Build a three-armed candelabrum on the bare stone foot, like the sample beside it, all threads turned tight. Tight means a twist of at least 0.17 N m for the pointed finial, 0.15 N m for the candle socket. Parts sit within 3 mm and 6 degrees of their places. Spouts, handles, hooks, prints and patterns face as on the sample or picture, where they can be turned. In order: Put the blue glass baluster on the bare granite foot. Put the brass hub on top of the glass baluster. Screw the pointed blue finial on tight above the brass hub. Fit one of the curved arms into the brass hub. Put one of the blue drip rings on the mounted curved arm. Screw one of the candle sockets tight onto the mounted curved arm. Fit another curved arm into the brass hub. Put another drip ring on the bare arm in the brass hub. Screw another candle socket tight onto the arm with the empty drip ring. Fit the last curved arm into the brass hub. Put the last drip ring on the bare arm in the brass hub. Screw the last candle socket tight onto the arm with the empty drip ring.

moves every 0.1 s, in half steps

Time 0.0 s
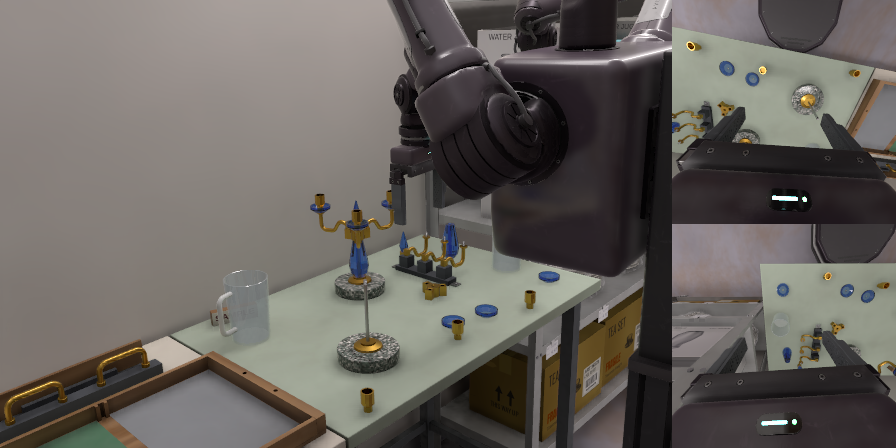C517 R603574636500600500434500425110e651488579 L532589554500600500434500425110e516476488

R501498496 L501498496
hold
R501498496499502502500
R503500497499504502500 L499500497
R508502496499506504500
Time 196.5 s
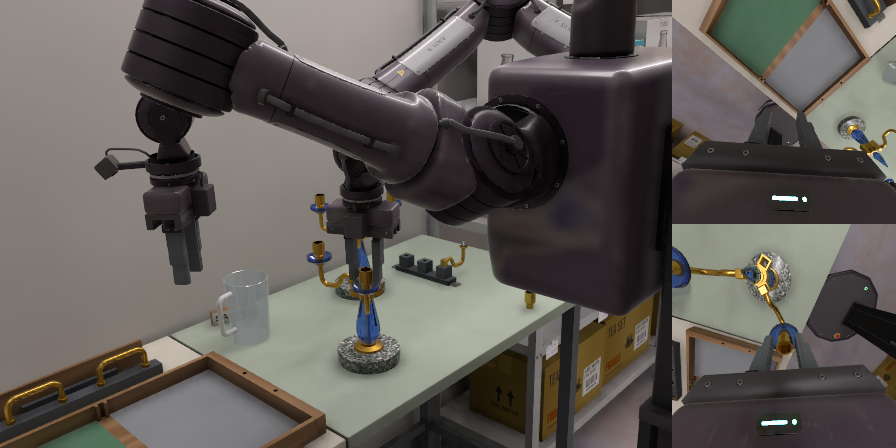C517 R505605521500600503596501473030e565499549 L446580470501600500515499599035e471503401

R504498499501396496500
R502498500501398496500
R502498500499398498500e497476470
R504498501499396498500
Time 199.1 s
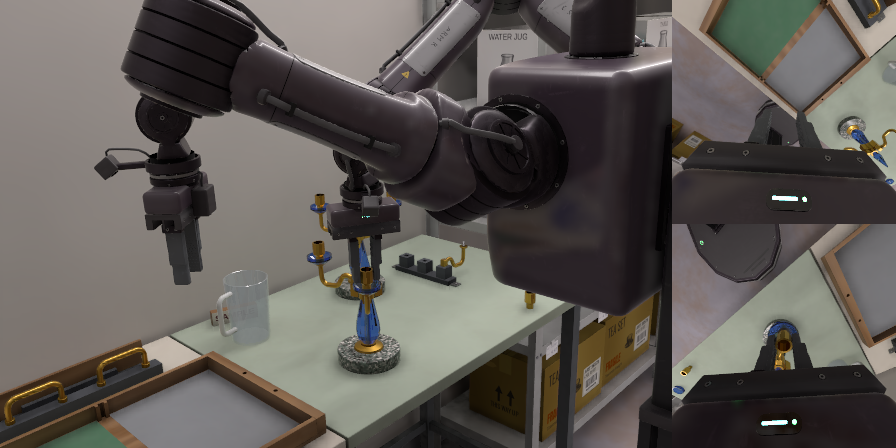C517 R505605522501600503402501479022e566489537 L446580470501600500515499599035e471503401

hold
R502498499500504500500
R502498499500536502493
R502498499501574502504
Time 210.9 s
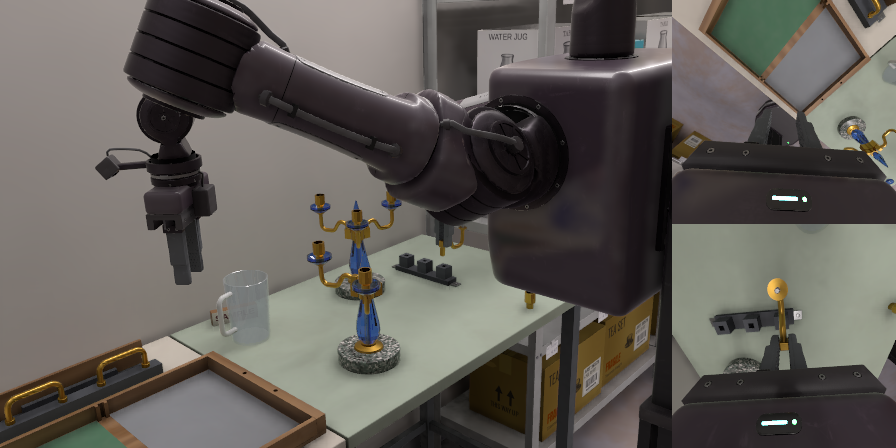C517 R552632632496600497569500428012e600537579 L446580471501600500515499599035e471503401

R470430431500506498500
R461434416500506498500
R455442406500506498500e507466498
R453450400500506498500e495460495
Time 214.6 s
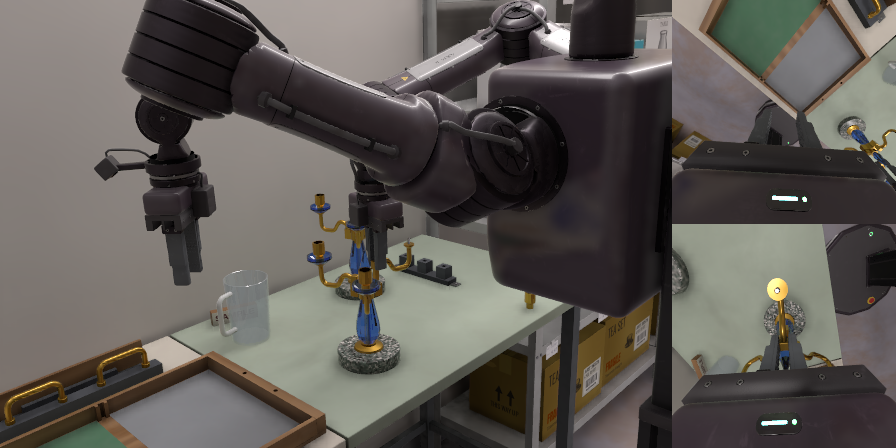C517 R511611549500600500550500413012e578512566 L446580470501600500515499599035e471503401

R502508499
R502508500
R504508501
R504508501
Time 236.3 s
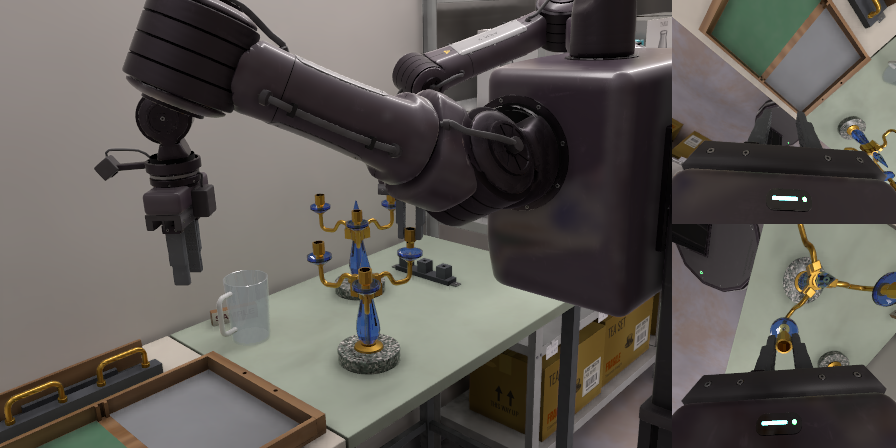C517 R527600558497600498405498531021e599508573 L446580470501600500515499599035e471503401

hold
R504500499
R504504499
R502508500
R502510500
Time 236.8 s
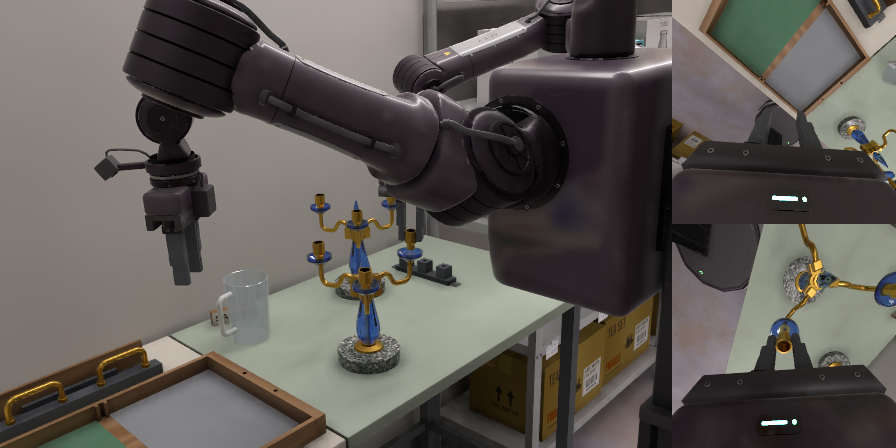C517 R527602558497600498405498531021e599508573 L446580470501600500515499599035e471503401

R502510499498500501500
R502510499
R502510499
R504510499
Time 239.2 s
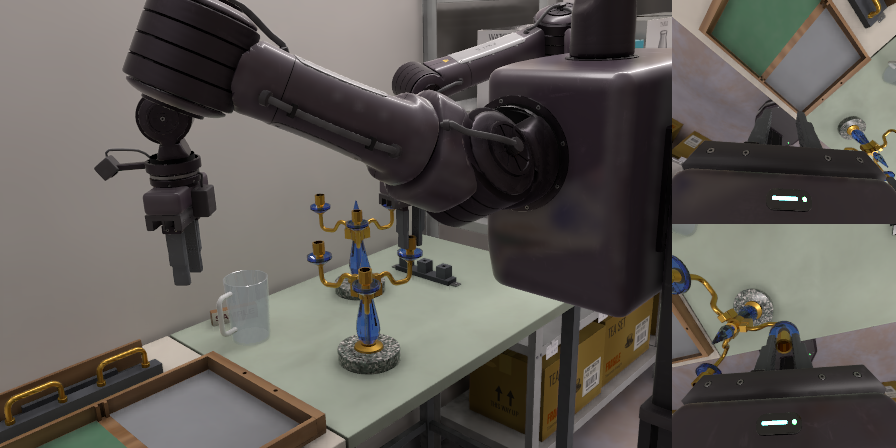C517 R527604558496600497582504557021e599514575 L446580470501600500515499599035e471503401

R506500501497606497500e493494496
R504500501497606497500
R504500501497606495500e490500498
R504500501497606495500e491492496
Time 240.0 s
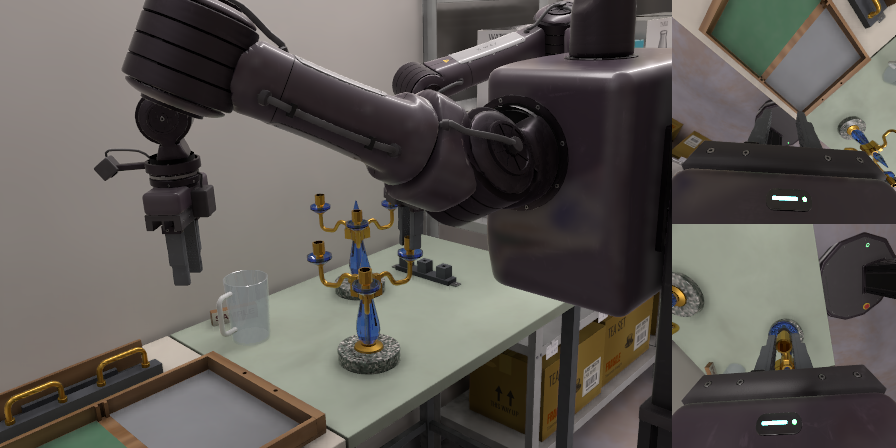C517 R527605558496600497542499409021e599513575 L446580470501600500515499599035e471503401

R504500501497606495500e492498498
R504500501497606495500e491492496
R504500499497606495500
R506500500497606497500e499518506
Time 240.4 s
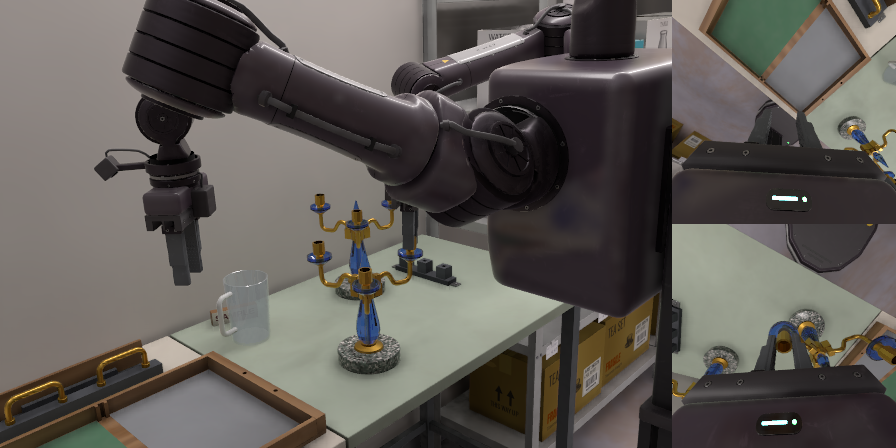C517 R527605558497600498462497408021e599514575 L446580470501600501515499599035e471503401

R506500501497606497500
R504500501497592497500
R504500501499552498500
hold
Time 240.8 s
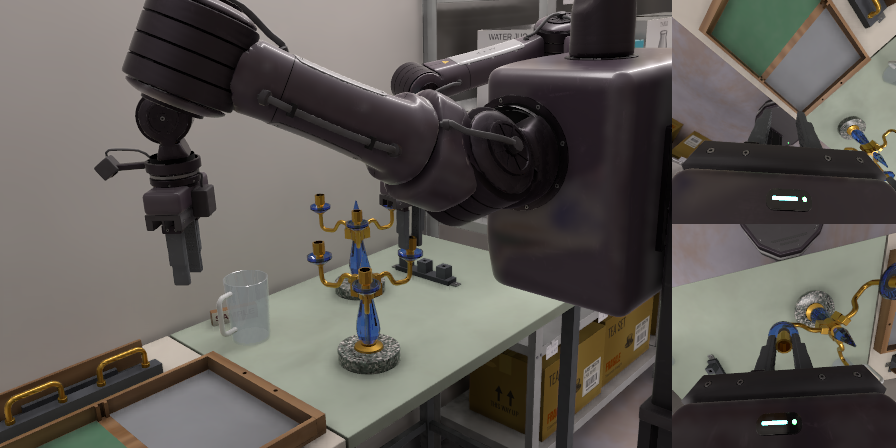C517 R527605558496600497421496439021e599518577 L446580470501600500515499599035e471503401

hold
R504500499500500500510
R504500499500500500509
hold
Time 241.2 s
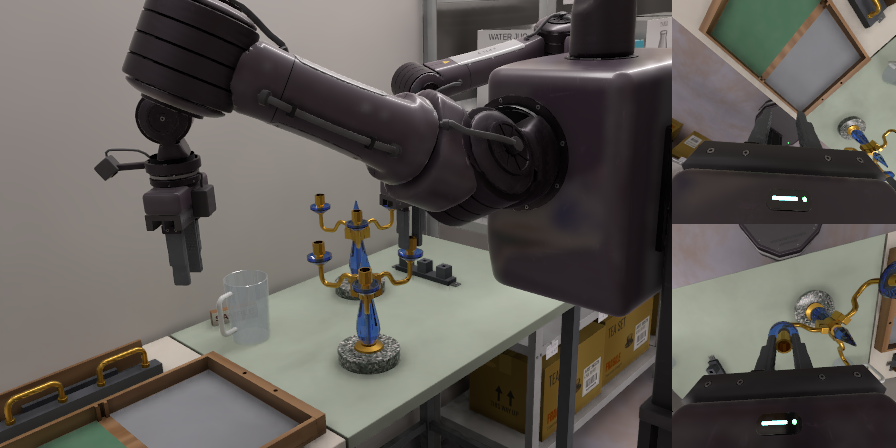C517 R527605558496600497420495441021e599518577 L446580470501600501515499599035e471503401

hold
R502500500500498500500
R502498500502468500500e491486494
R502498499504426501500
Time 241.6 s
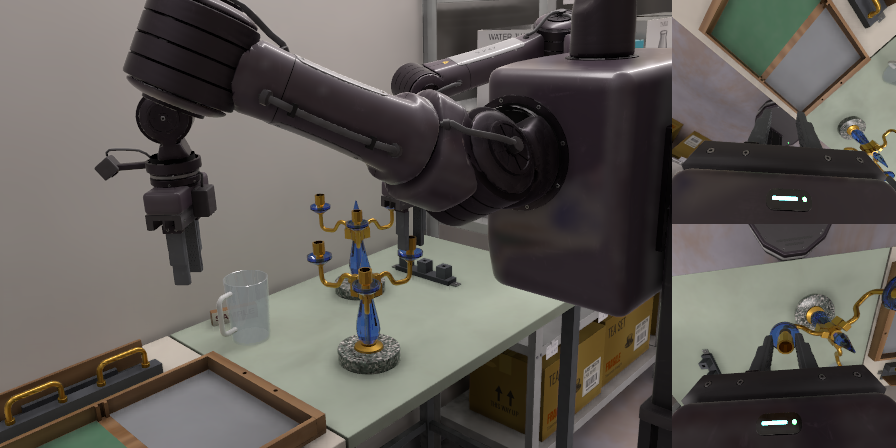C517 R527605558497600498432496427030e599517576 L446580471501600500515499599035e471503401

R502498499503404503500
R502498499501400502500e495484495
R504498501503398503500
R502498500503398503500
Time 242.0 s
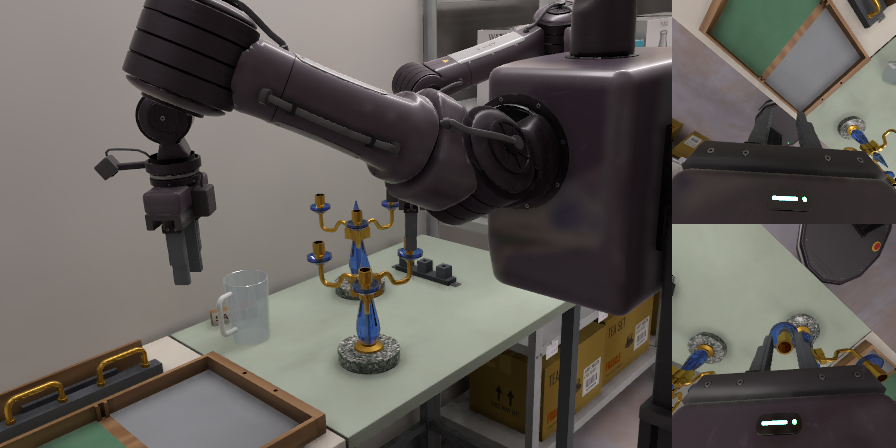C517 R527605558497600498493497400030e599513575 L446580470501600501515499599035e471503401

R502500499503400503500e492480490
R502500499503400503500
R502498500503398503500
R502496500503398503500
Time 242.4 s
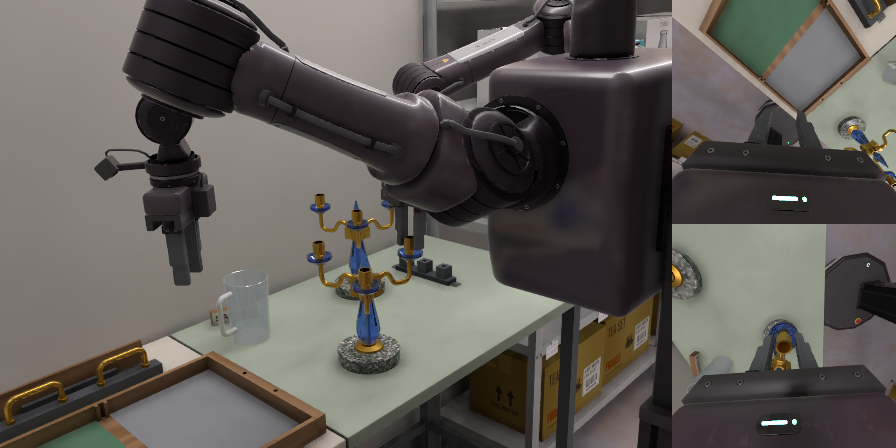C517 R527605558497600497573500431030e598509573 L446580470501600500515499599035e471503401

R504498501503398503500e493478488
R504498499503398503500
R502498499503398503500
R502500499503400503500e491480487
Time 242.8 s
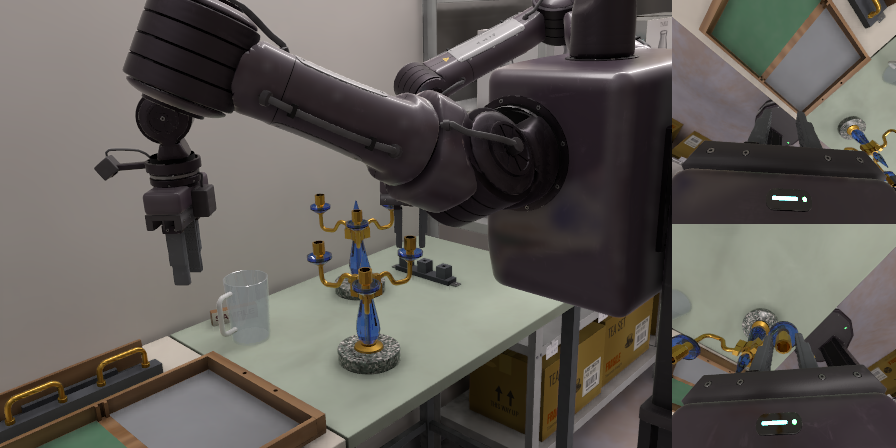C517 R527605558497600497600503493030e597504571 L446580470501600500515499599035e471503401

R504500501503400503500e494488492
R502498500503398503500e496498499
R502498499503398503500
R502498499503398503500e496504501
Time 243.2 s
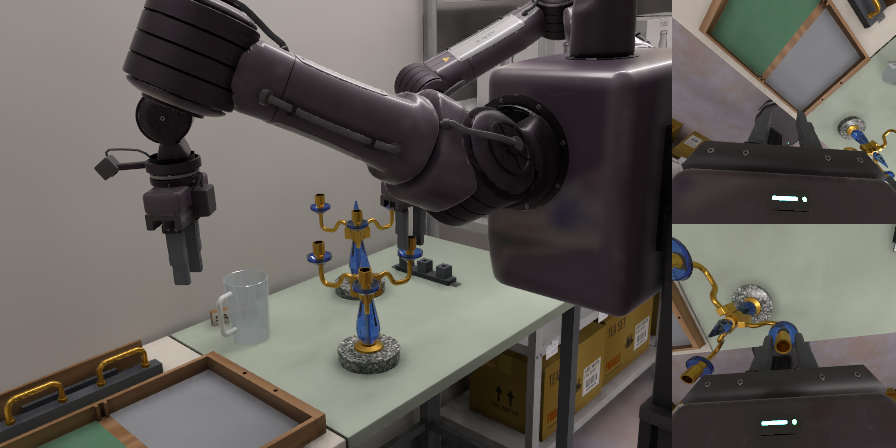C517 R527605558497600498568504573030e596502569 L446580471501600500515499599035e471503401

R502498499503398503500
R504500501503400503500e498504501
R504498501503400503500
R502498500503398503500e498504501
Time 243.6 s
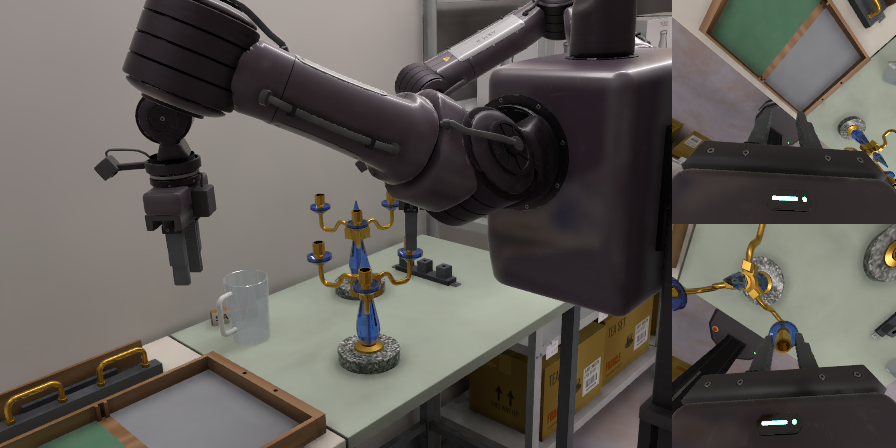C517 R527605558497600498507502600030e597502570 L446580470501600500515499599035e471503401

R502498499503398503500
R502500499501400502500e498506501
R502498500502430500500e499512506
R504500501502472500500
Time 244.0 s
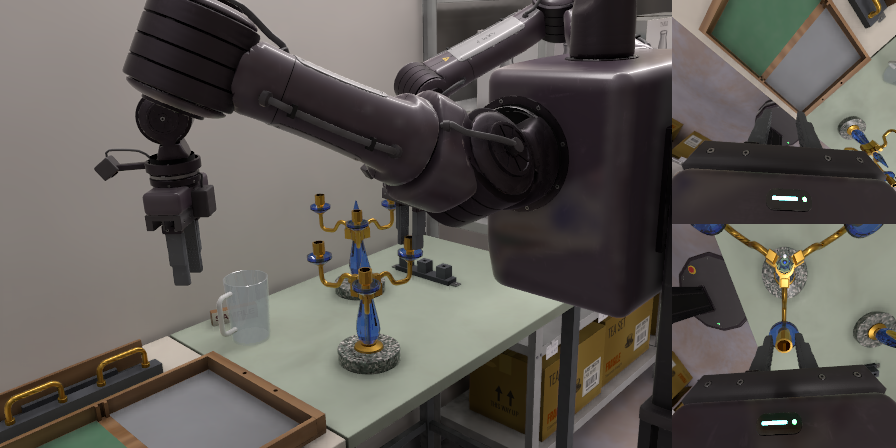C517 R527604558497600498441500581030e597503570 L446580470501600500515499599035e471503401

hold
hold
R502498499500500500487
hold
hold
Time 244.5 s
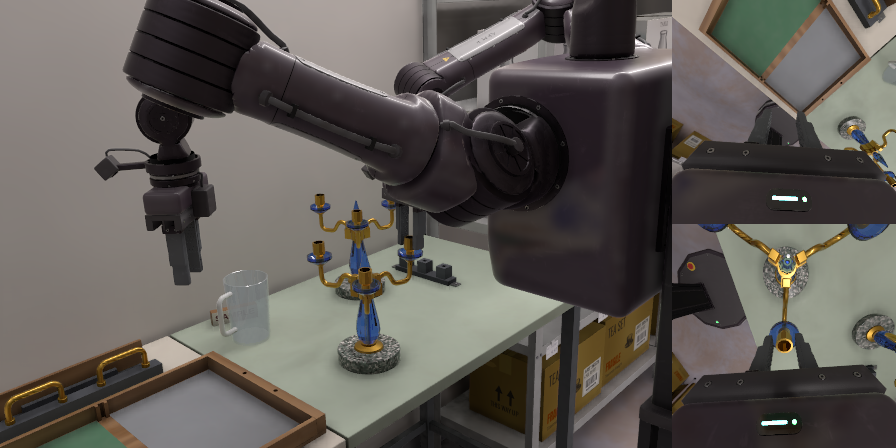C517 R527604558497600498440500580030e597503570 L446580470501600500515499599035e471503401

hold
hold
R504500501500500500493
R504500501500502500500
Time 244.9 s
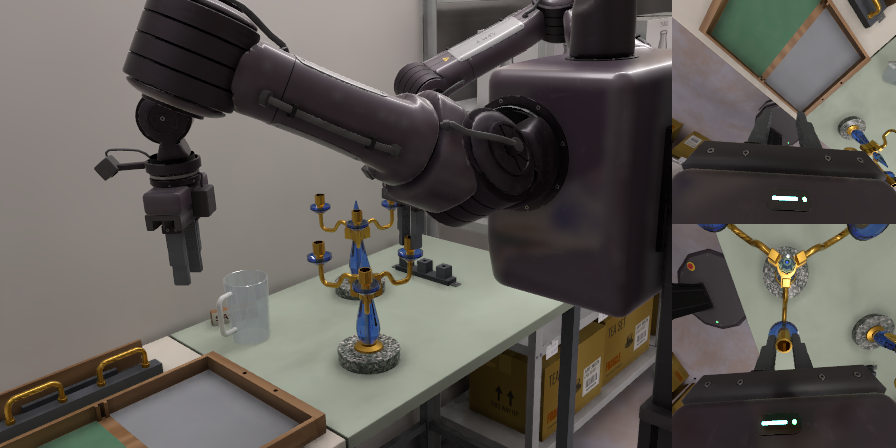C517 R527604558497600498440500580021e597503570 L446580470501600500515499599035e471503401

R504500501498532500500
R504500499496572499500
R504500501497594497500
R502498500497600497500
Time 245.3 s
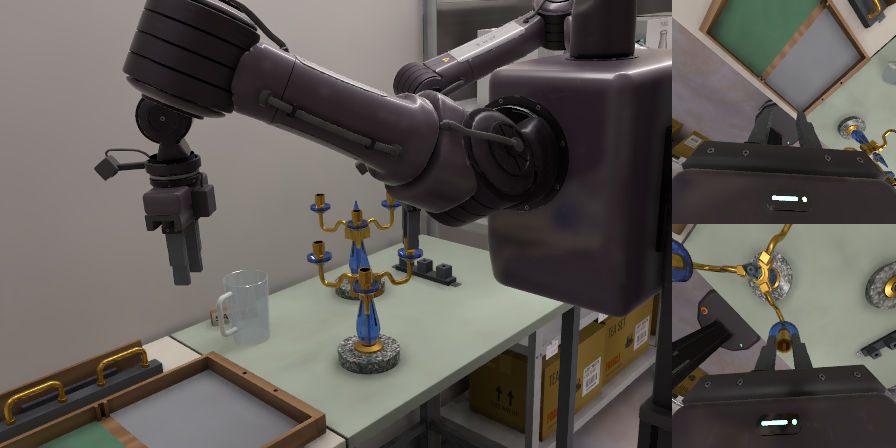C517 R527605558497600497492502600021e598507572 L446580470501600500515499599035e471503401

R504500499497600497500e498518508
R504500501499600498500
R504500501499600498500
R504500501497600497500
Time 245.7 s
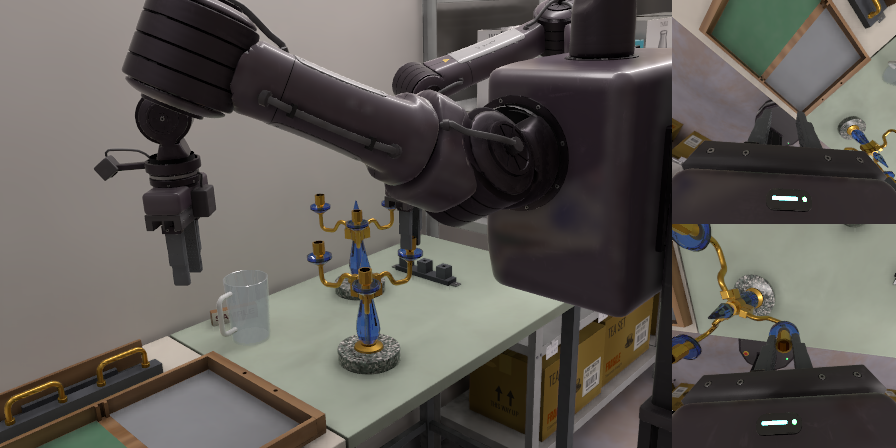C517 R527605558497600497564504577021e599511574 L446580470501600501515499599035e471503401

R504500501497600497500e497516505
R504500501499600498500
R504500501499600498500e494500499
R504500501497600497500e493494496
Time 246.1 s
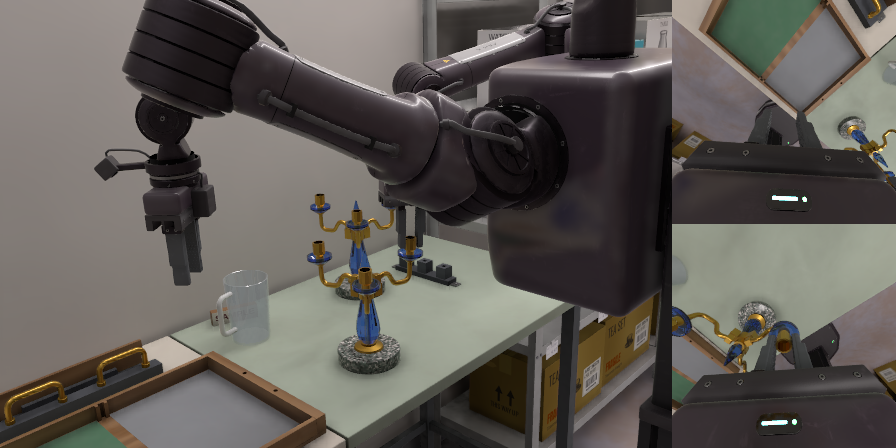C517 R527605558496600497599504510021e599514575 L446580470501600500515499599035e471503401

R504500501497600495500
R506500501497600495500e492498498
R506500501497600497500
R506500501497598495500e494506500
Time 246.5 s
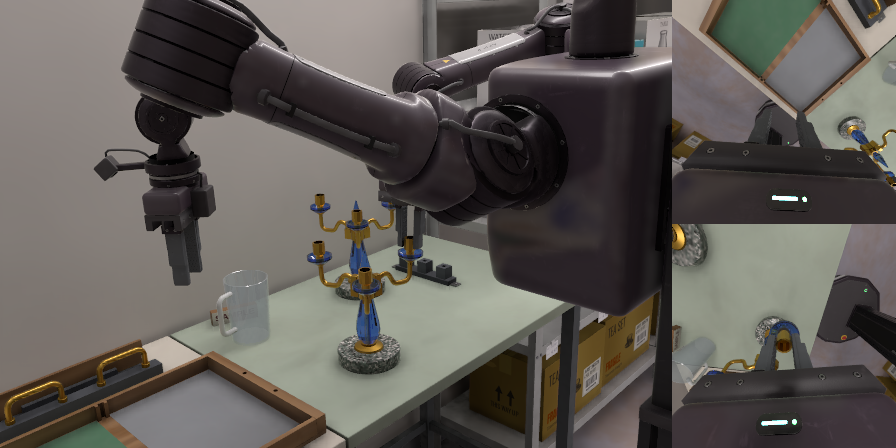C517 R527605558496600497579501438021e599514576 L445580470501600501515499599035e471503401

R506500501497600495500e491494496
R506500501497600495500e491492496
R506500501497600495500
R506500501497600495500e489496495
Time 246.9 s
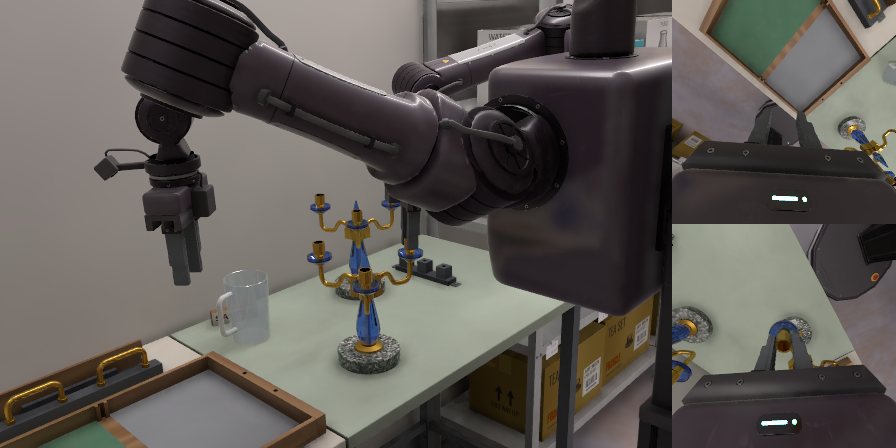C517 R527605558496600497513498401021e599514576 L446580470501600501515499599035e471503401

R506500500497600495500
R506500500497600495500e492508500
R506500501497600495500
R506500501497598495500
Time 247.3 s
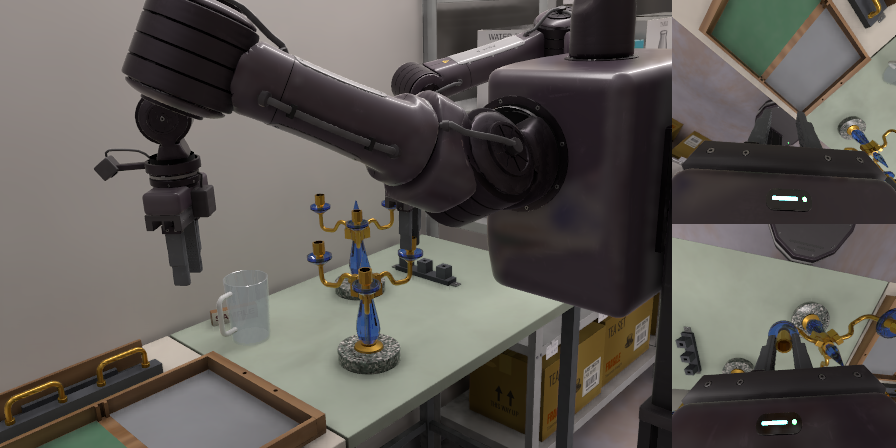C517 R527605558496600497440496420021e599515576 L446580470501600500515499599035e471503401

R506500500499570498500
R506500500500528498500
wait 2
R506500500500500498510
R506500500500498498509
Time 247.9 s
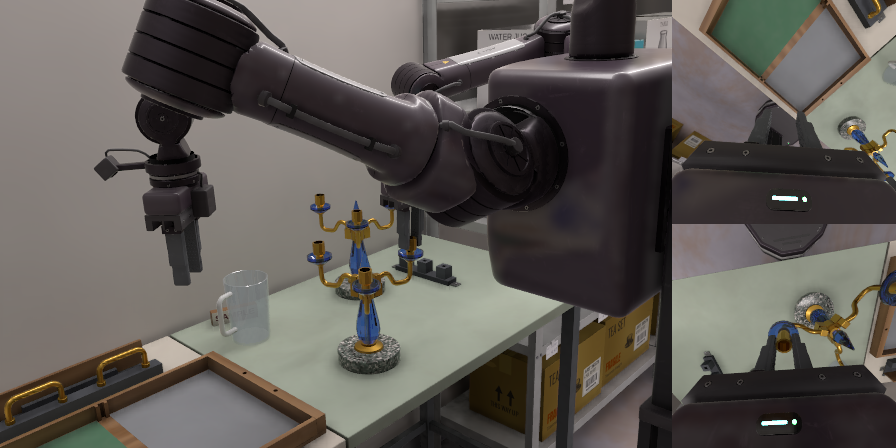C517 R527605558496600498424496435021e599518577 L446580470501600501515499599035e471503401

R504500501500498498500e491490496
Re491490496
R502498499
hold
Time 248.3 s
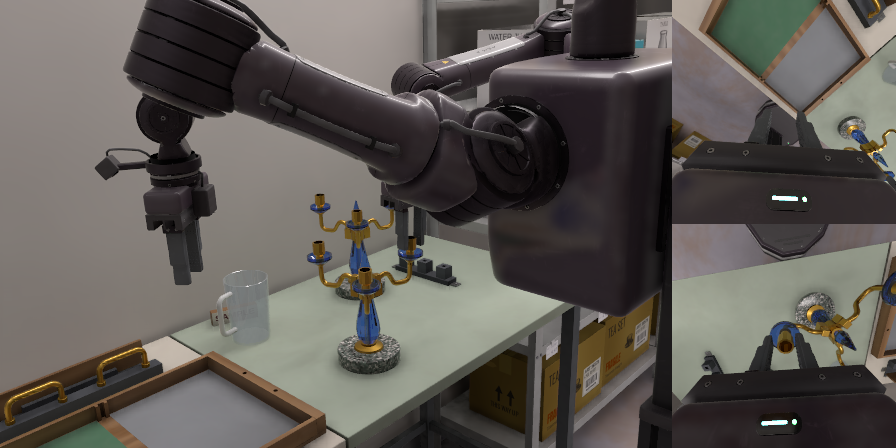C517 R527605558497600498424496435031e599516576 L446580471501600500515499599035e471503401

R502498499500486500500
R502498499501446502500
R502500499503410503500
R502500500503398503500e492480492
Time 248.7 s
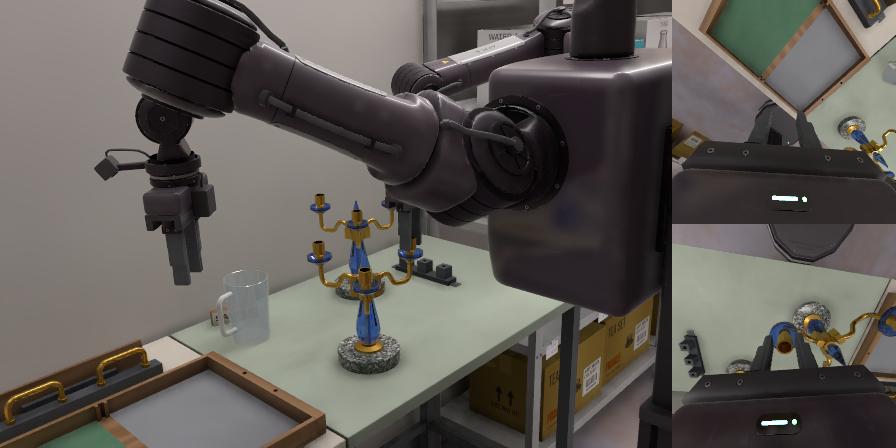C517 R527605558497600498454497411030e599515576 L446580470501600500515499599035e471503401

R504498501503396503500
R502498499503396503500
R502500499503396503500
R502498500503396503500e492480490
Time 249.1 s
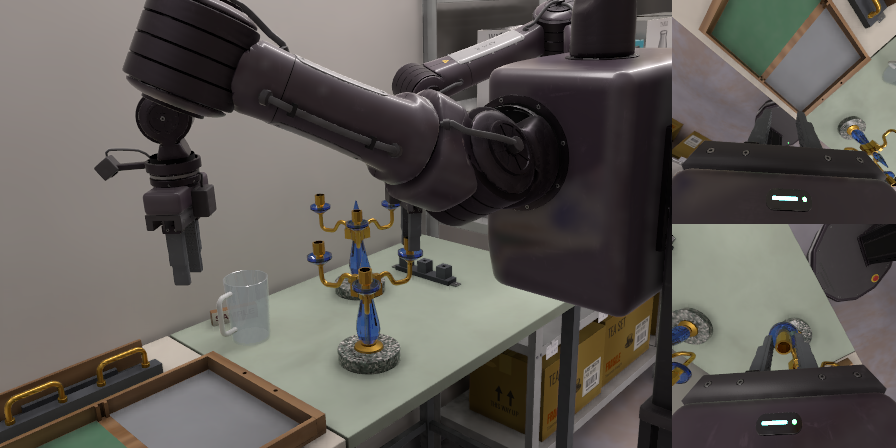C517 R527605558497600498532499405030e598511574 L446580470501600500515499599035e471503401

R504498501503396503500
R504498499503396503500
R502498499503396503500e491478487
R502498500503396503500
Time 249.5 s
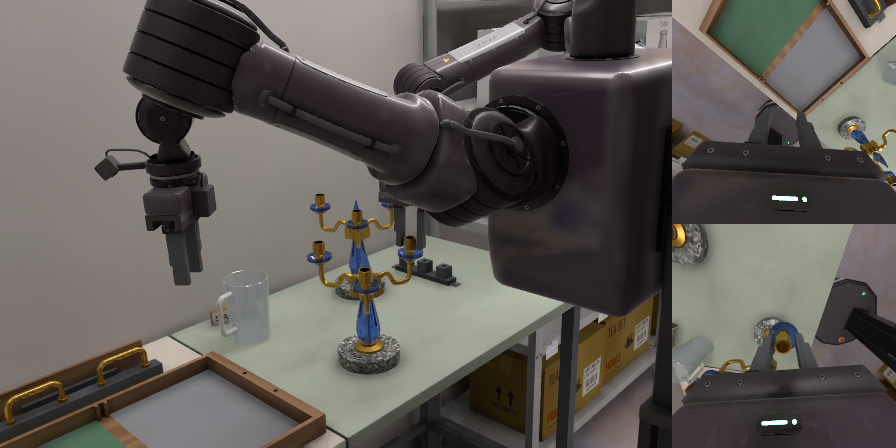C517 R527605558497600497590502457030e598506572 L446580470501600500515499599035e471503401

R502500499503396503500
R502500499503396503500
R504498501503396503500e497494497
R504498501503396503500
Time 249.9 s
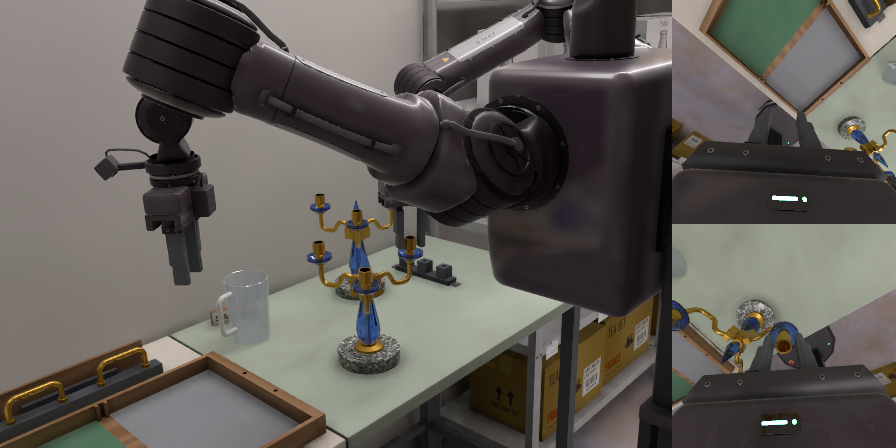C517 R527605558497600497593504536030e597503570 L446580470501600501515499599035e471503401

R504500501503396503500e496500499
R502500499503396503500
R502498499503396503500e496500499
R502498499503396503500e498504501
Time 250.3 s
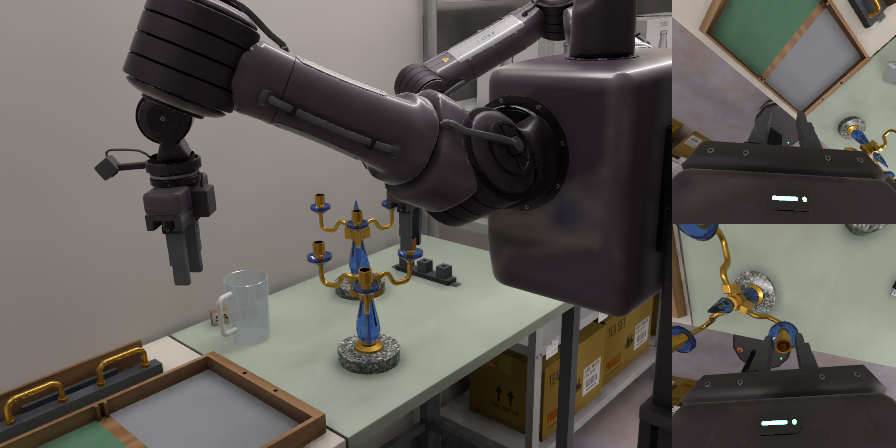C517 R527605558497600498539503592030e597502570 L446580470501600500515499599035e471503401

R502500500503396503500e499506504
R502498500503396503500e498504501
R504498501503396503500
R504500499503396503500e496500499
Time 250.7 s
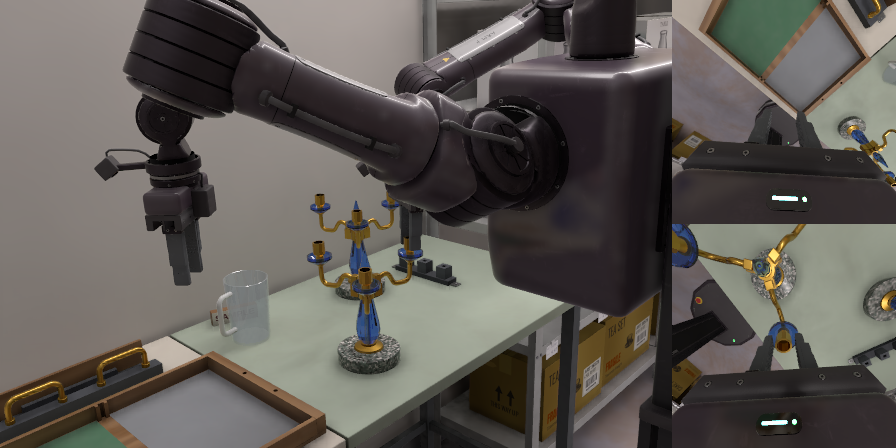C517 R527605558497600498470501595030e597502570 L446580470501600500515499599035e471503401

R502498499503396503500
R502500500503396503500e496504501
R502498500503410503500
R504500501502450500500e496504501
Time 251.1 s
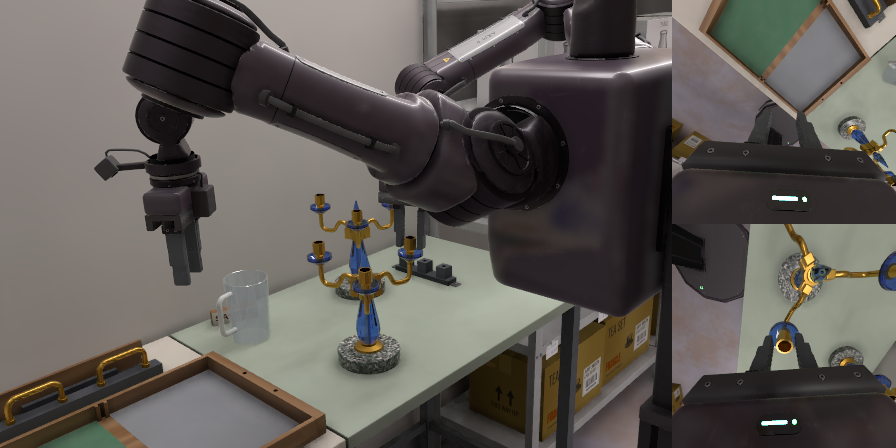C517 R527605558497600498408498539030e597502570 L446580470501600500515499599035e471503401

hold
R502498499500498500500
R502498499
hold
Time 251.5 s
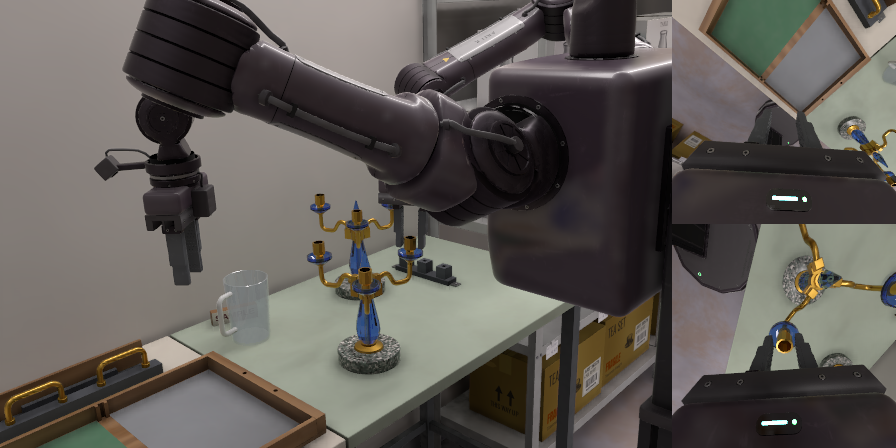C517 R527605558497600498406498533030e597502570 L446580470501600500515499599035e471503401

R502500500500502500487
hold
hold
R504498499
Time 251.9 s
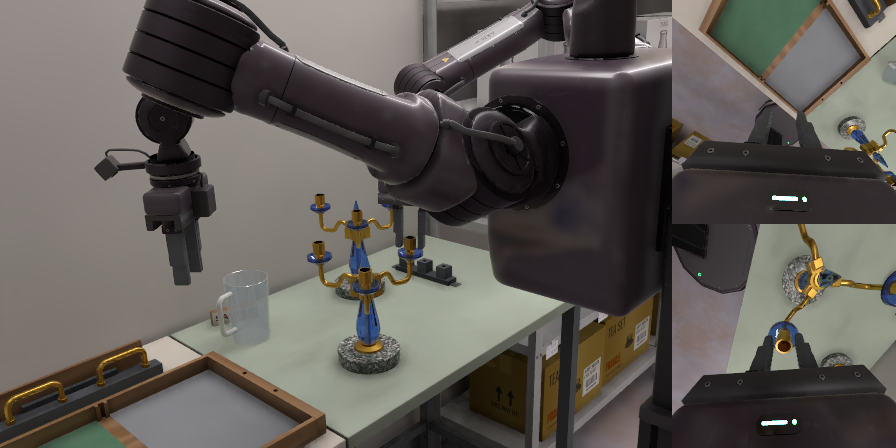C517 R527605558497600498406498533030e596502570 L446580470501600500515499599035e471503401

hold
R504498499500500500493
R504498501498512500500
R504498501498552500500
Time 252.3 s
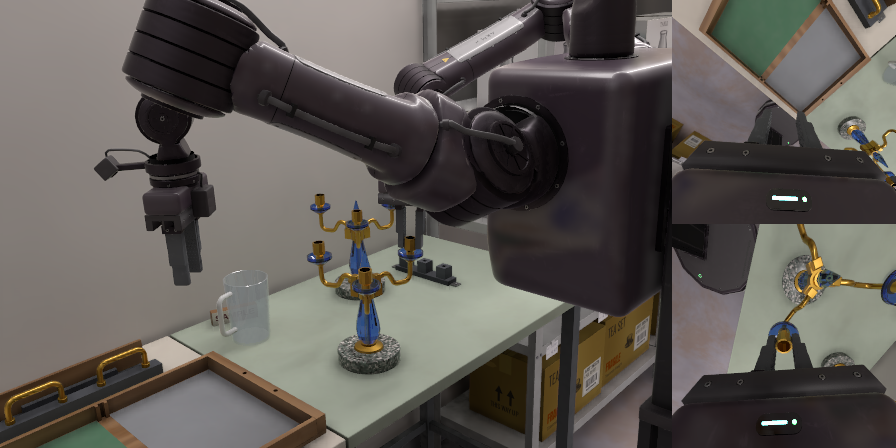C517 R527605558497600498406498535021e596503570 L446580470501600500515499599035e471503401

R504498499496590499500
R504498499496602499500
R502498500496604499500
R502498500496604499500e498520508
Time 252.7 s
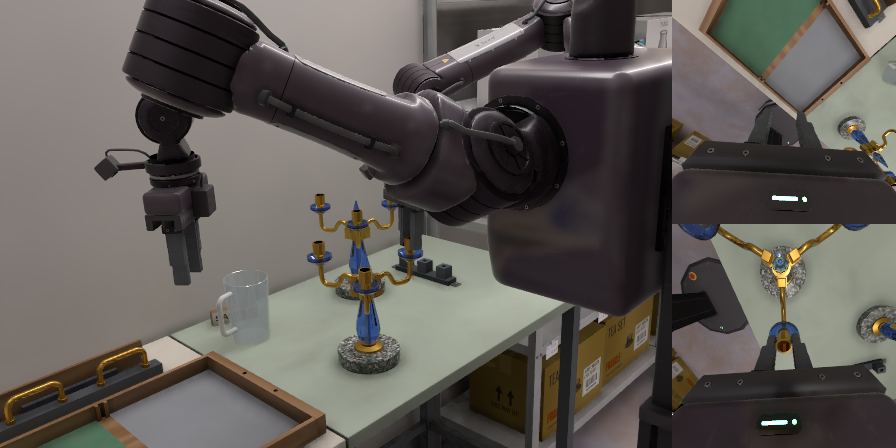C517 R527605558497600497456501590021e598508573 L446580470501600500515499599035e471503401

R502498500497604497500
R502498500499604498500
R504498501498604500500
R504500501496604499500e502518507
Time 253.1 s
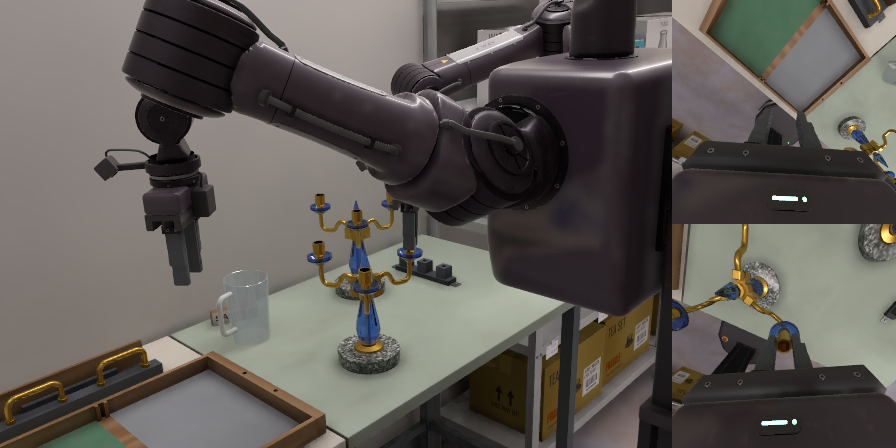C517 R527605558497600498534503594021e598512575 L446580470501600501515499599035e471503401

R504500501497606497500
R504498499499604498500e494500499
R504498501499604498500e495494497
R504498501497604497500
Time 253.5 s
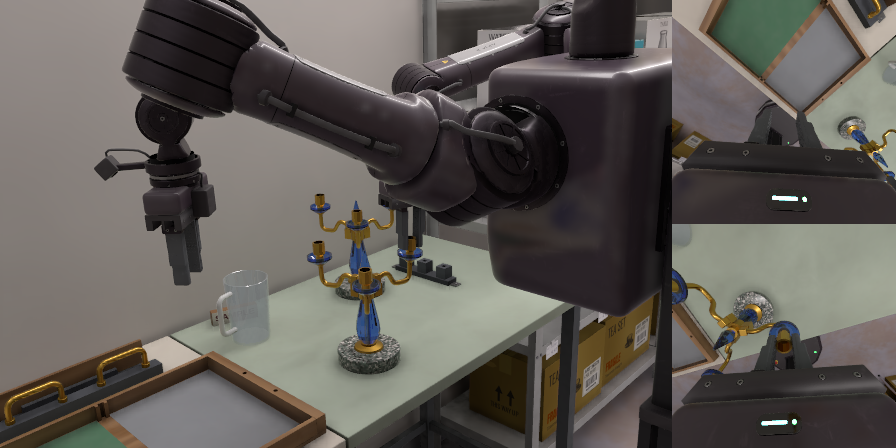C517 R527605558497600497592504540021e599513575 L446580470501600501515499599035e471503401

R506500501497604497500e495494497
R506500501497604497500
R506498501499606496500e492506500
R506498501497606495500e491496496
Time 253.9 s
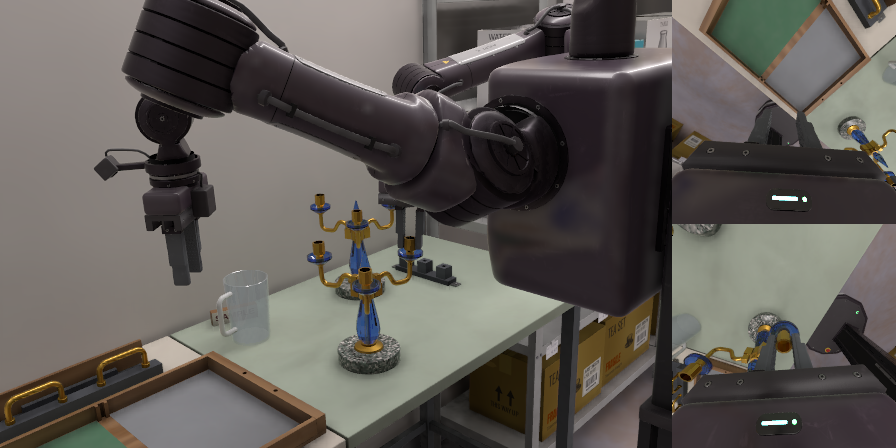C517 R527605557496600497592503461021e599514575 L446580470501600501515499599035e471503401

R506500501497604495500
R506500501497604495500e492498498
R506500501497604495500e493492496
R506500501497604495500
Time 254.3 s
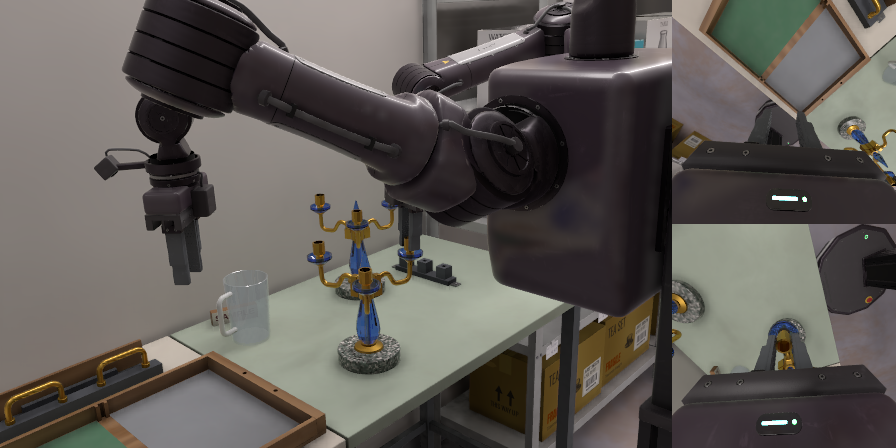C517 R527605558496600497536499407021e599513575 L446580470501600501515499599035e471503401

R506500501497604495500e494504500
R508500502497604495500e493492496
R506500500497604495500e492498498
R506500500497604495500
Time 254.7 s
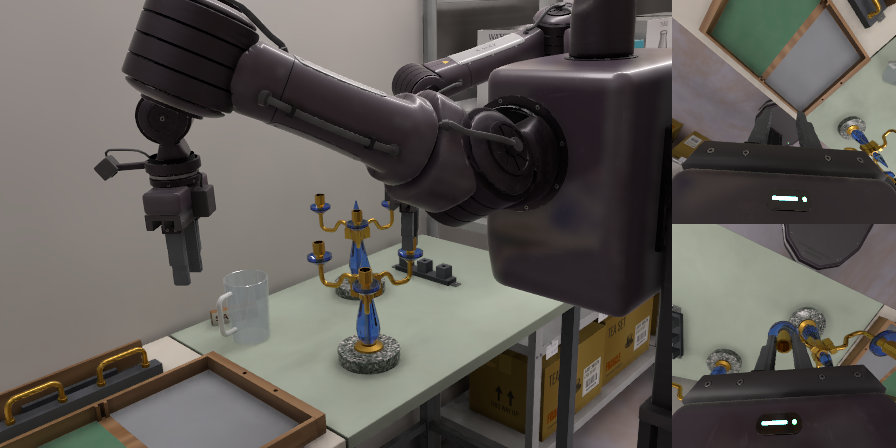C517 R527605558496600497467496406021e599514575 L446580470501600500515499599035e471503401

R506500500497590497500
R506500500499550498500
R506498500500516498500
hold
